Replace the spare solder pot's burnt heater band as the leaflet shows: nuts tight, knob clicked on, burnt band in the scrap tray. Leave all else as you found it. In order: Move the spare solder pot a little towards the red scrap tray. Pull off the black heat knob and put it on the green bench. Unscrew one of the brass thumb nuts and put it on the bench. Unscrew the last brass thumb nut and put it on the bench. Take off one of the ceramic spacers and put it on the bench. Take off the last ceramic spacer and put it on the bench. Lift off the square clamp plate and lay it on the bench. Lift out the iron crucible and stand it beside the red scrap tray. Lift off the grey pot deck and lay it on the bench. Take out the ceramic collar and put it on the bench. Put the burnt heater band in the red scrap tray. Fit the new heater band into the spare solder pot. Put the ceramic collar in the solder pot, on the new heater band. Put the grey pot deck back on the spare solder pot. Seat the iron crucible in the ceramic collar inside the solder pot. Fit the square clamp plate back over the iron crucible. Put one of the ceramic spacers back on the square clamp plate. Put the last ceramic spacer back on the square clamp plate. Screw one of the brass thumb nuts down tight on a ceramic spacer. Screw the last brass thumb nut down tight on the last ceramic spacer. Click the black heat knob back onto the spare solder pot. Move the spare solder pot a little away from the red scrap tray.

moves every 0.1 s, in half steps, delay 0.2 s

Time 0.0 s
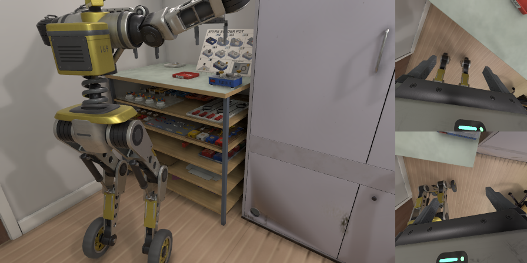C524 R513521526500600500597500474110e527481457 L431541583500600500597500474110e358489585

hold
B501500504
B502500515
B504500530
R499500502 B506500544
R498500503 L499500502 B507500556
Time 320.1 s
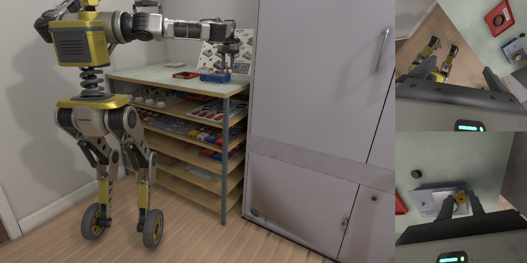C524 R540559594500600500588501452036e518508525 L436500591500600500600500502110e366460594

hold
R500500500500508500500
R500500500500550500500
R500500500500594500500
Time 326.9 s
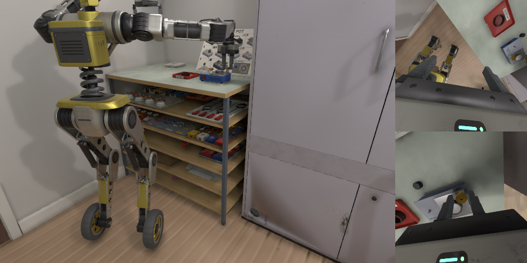C524 R540559594500600500573500432036e518509525 L436500591500600500600500502110e366461594

hold
hold
hold
R500500500500508500500
R500500500500548500500
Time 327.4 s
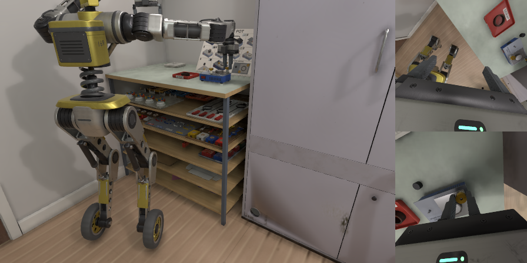C524 R540559594500600500573500432025e518509525 L436500591500600500600500502110e366461594

R500500500500592500500
R500500500500614500500
R499500502500620500500
R499500502500620500500
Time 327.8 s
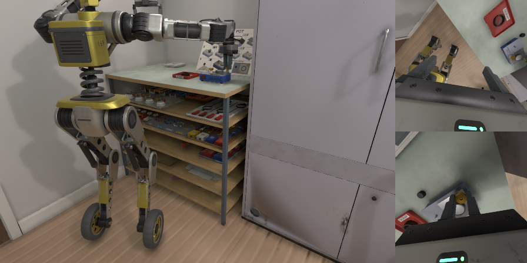C524 R540559594500600500547500411024e518509525 L436500591500600500600500502110e366461594

R499500502500620500500
R499500502500620500500
R499500502500620500500e500496497
R499500502500620500500
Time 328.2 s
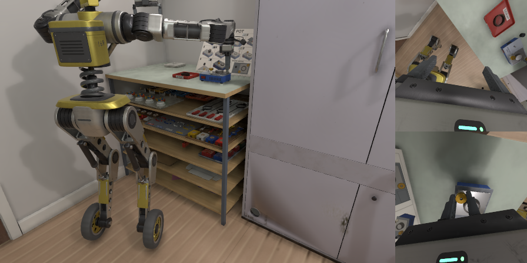C524 R540559594500600500462500407024e518509525 L436500591500600500600500502110e366461594

R499500502500620500500
R499500502500620500500
R500500503500620500500
R500500503500622500500
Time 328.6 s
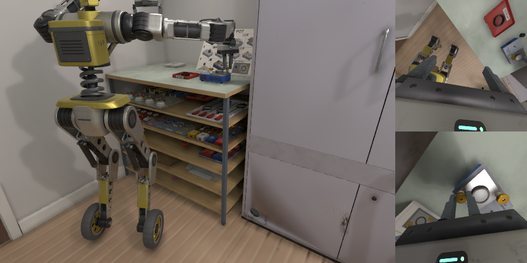C524 R540559593500600500405500469024e518509525 L436500591500600500600500502110e366460594

R500500503502622501500
R500500503502622501500
R500500500500620500500
R498500499500620500500
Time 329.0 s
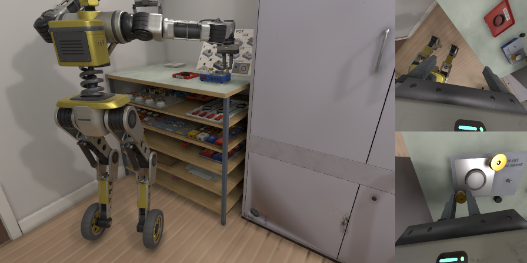C524 R540559594500600500415500553025e518509525 L436500591500600500600500502110e366460594

R497500500499622502500
R499500502499622502500
R499500502500622500500e502492501
R500500500500622500500
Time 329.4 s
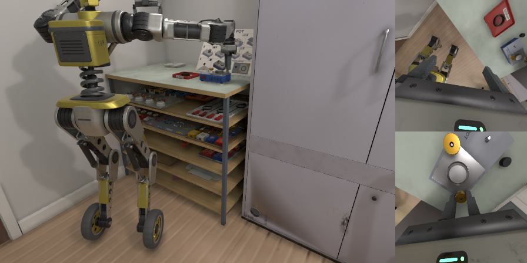C524 R540559594500600500486500599025e518509525 L436500591500600500600500502110e366460594

R502500501500614500500
R502500501500574500500
R500500500500528500500
hold
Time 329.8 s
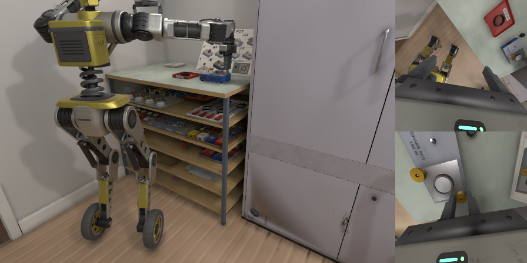C524 R540560594500600500566500575025e518508525 L436500591500600500600500502110e366460594

hold
R500500500500502500512
hold
hold
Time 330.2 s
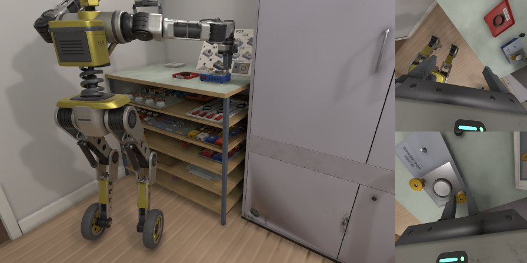C524 R540560594500600500574500567024e518508525 L436500591500600500600500502110e366460594

hold
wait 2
R500476500500494500500
R498452506500480500500
R486448524500448500500
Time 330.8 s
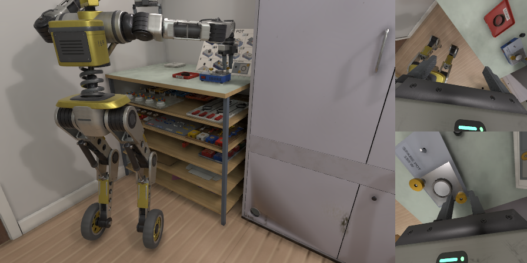C524 R540560594500600500575500566036e518508525 L436500591500600500600500502110e366460594

R472460542500418500500
R463474555500404500500
R461486561500402500500
R460496563500400500500
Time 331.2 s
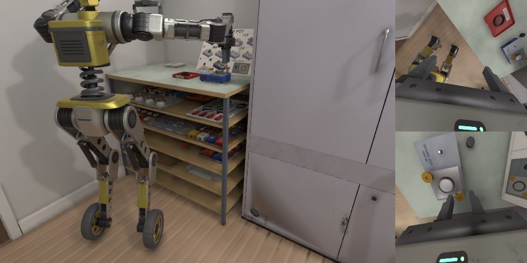C524 R537550598500600500547500588036e518508530 L436500591500600500600500502110e366460594

R460502563501400498500
R460508560501400498500
R462518557501402498500
R471536546500414500500
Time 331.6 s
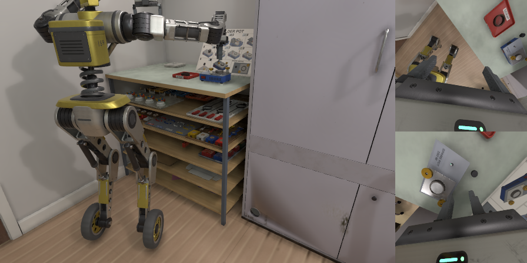C524 R529548612500600500476500597036e515510543 L436500591500600500600500502110e366460594

R481552531500432500500
R492560514500460500500
R498560503
R500556500
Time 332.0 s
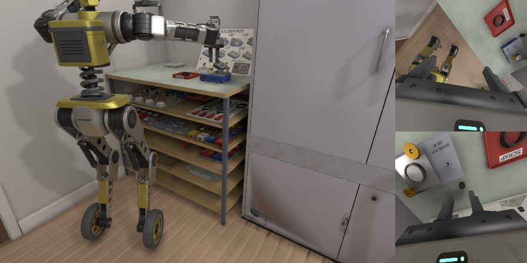C524 R522556621500600500424500565036e511513551 L436500591500600500600500502110e366460594

R500550500
R500530500
R500510500
hold
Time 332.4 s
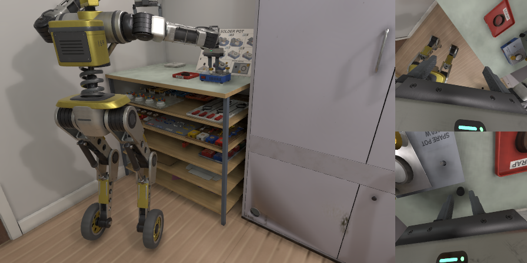C524 R522567622500600500420500560036e511517551 L436500591500600500600500502110e366460594

hold
R500500500
R500502500
R503514500
R504524498
R503530500
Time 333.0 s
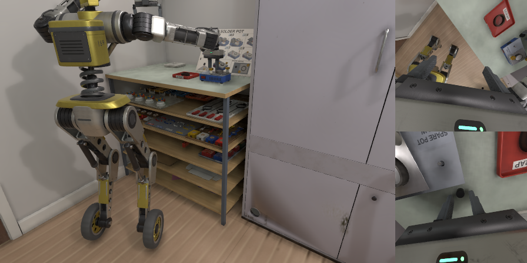C524 R522569622500600500420500560036e511517551 L436500591500600500600500502110e366460594

R500526500
R500516500
hold
hold
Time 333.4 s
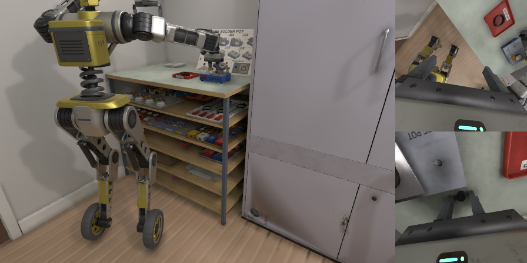C524 R522574622500600500420500560036e510519551 L436500591500600500600500502110e366460594

hold
R500500500500500500464
hold
hold
hold
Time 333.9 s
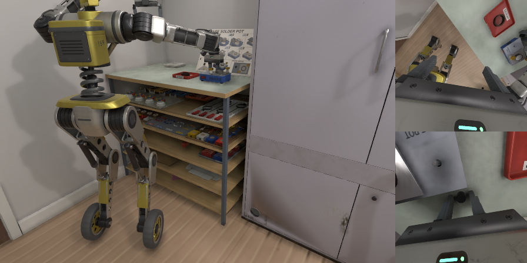C524 R523575622500600500420500560023e510519551 L436500591500600500600500502110e366460594

R500486500
R500458500
R500436500
R500426500
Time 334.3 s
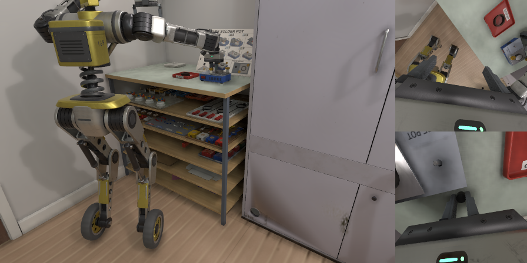C524 R523573622500600500420500560021e510519551 L436500591500600500600500502110e366460594

R498424499
R498422496
R486438473500498500500
R467466435
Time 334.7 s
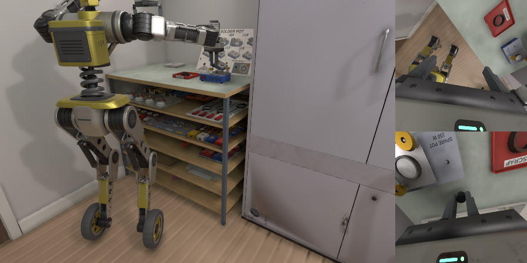C524 R522557621500600500420500560021e511514551 L436500591500600500600500502110e366460594

R458496415500498500500
R460518422499496502500
R468522447
R484514475
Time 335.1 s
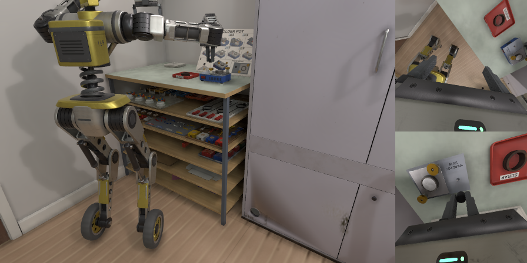C524 R517551611501600501419500559021e516511540 L436500591500600500600500502110e366460594

hold
hold
hold
R502500501
R505502507
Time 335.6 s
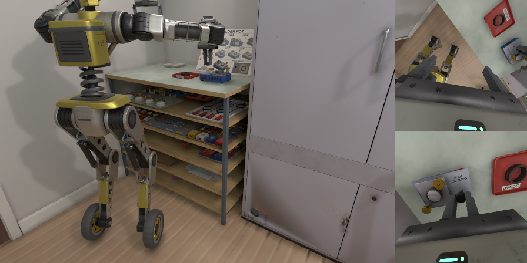C524 R513554604500600500419500558021e517511533 L436500591500600500600500502110e366460594

R505504507
R503504505
R502506501
R500508500
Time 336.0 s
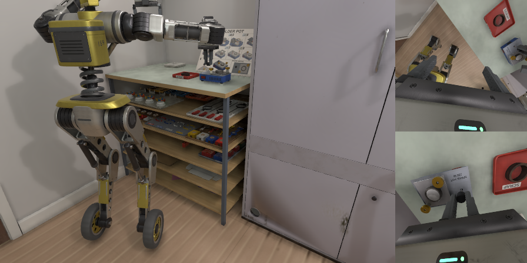C524 R514554605500600500419500558021e517511534 L436500591500600500600500502110e366460594

R500512500
R500512500
R500512500
R500510500
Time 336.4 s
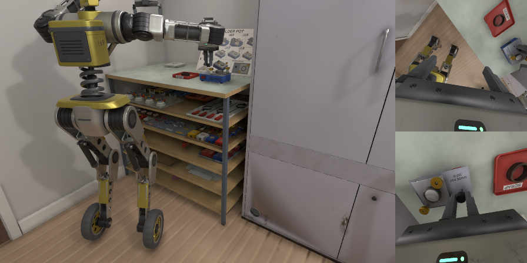C524 R514556605500600500419500558021e517511534 L436500591500600500600500502110e366460594

R500510500
R500512500
R500512500
R500512500
